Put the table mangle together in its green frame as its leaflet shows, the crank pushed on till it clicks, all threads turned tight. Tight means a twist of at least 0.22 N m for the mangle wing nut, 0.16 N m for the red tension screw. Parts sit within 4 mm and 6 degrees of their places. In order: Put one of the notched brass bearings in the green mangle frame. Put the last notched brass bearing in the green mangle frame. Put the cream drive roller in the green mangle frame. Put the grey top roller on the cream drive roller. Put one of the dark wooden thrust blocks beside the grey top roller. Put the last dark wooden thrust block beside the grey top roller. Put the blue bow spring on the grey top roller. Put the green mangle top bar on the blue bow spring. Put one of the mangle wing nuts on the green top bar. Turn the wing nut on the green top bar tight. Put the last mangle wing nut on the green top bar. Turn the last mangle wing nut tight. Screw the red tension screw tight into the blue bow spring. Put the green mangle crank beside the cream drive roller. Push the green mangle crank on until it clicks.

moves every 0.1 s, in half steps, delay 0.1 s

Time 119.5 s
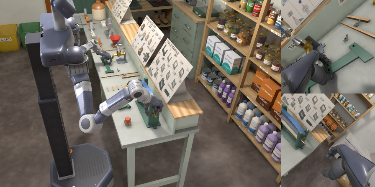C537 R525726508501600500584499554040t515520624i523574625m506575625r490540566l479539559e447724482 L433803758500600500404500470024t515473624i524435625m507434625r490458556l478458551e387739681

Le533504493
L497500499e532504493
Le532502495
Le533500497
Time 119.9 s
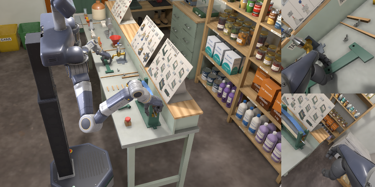C537 R525726508501600500584499554040t515520624i523574625m506575625r490540566l479539559e447724482 L432803758500600500404500470024t515473624i524435625m507434625r490458556l478458551e394740679

Le533498497
Le534498499
Le534496499
Le532494501
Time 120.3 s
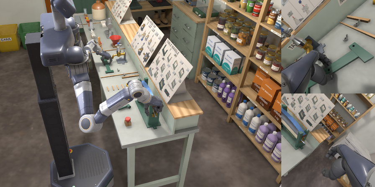C537 R525726508501600500584499554040t515520624i523574625m506575625r490540566l479539559e447724482 L432803758500600499404500470024t515473624i524434625m507434625r490458556l478458551e401740679

L498502501e532492501
Le533490503
Le533488503
L497496499e530488502
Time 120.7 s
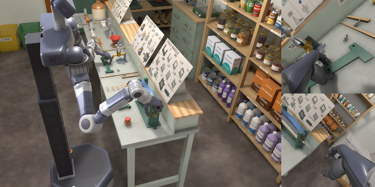C537 R525726508501600500584499554040t515520624i523574625m506575625r490540566l479539559e447724482 L432803758500600500404500470024t515473624i524434625m507434625r490458556l478458551e409738679

L497472497e521496495
L499446490e515506482
L494428460e514524455
L491422427
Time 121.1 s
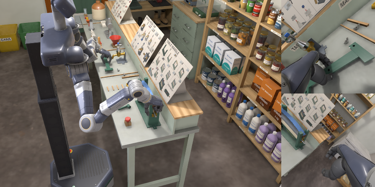C537 R525726509501600500584500554040t515520624i523574625m506575625r490540566l479539559e447724482 L432796756500600500404500470024t514473624i524435625m507434625r490458556l478458551e413738678

L490420406
L495422396t505466486r500499499
L502426391
L509430391
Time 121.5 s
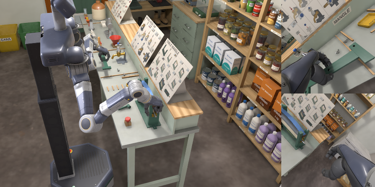C537 R525726508501600500584499554040t515520624i523574625m506575625r490540566l479539559e447724482 L431779735499600500405500470024t515473624i524435625m507434625r490458556l478458551e413746660

L515434391
L521438389
L526440387
L532442387
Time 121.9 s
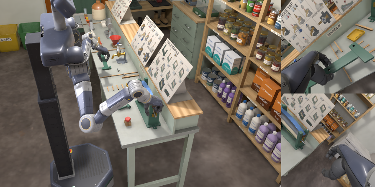C537 R525726508501600500584500554040t515520624i523574625m506575625r490540566l479539559e447724482 L434765711499600501405499470024t515473624i524434625m507434625r490457556l478458551e404752643

L537448388
L541452388
L548454388
L553456390
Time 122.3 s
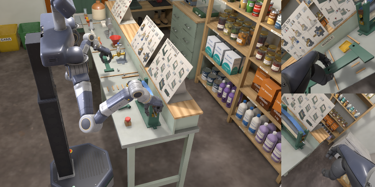C537 R525726508501600500584499554040t515520624i523574625m506575625r490540566l479539559e447724482 L443754686499600500405499470024t515473624i524435625m507434625r490457556l478458551e390752632

L555460392
L558464393
L563466395
L567470396
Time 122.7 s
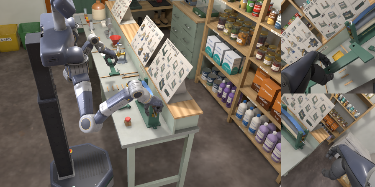C537 R525726508501600500584499554040t515520624i523574625m506575625r490540566l479539559e447724482 L456746661499600500404499470024t515473624i524434625m507434625r490457556l478458551e384752633

L571474399
L573476400
L578480403
L581482406
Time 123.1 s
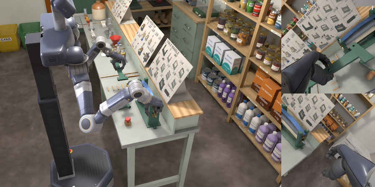C537 R525726508501600500584499554040t515520624i523574625m506575625r490540566l479539559e447724482 L472741639499600500404499470024t515473624i524435625m507434625r490457556l478458551e400752637

L585486409
L588492412499500498500
L592496417
L594498423
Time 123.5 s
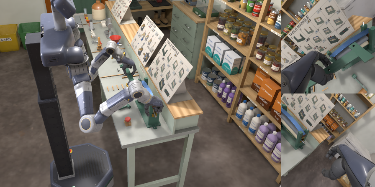C537 R525726508501600500584499554040t515520624i523574625m506575625r490540566l479539559e447724482 L492739618499600500405499470024t515473624i524435625m507434625r490457556l478458551e420748632

L597504426
L595508433
L585510447
L568508459
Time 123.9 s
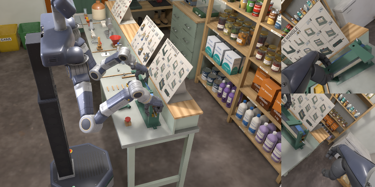C537 R525726508501600500584499554040t515520624i523574625m506575625r490540566l479539559e447724482 L513741602499600501405499470024t515473624i524434625m507434625r490457556l478458551e434739625

L548506473
L529502486
L512500498
L501498502
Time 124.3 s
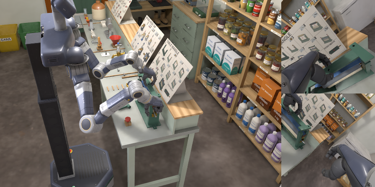C537 R525726508500600500584499554040t515520624i523574625m506575625r490540566l479539559e447724482 L523742596500600500405500470024t515473624i524434625m507434625r490457556l478458551e441734621

hold
hold
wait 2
L498496505500498500500t506466486m498518492
L496496506
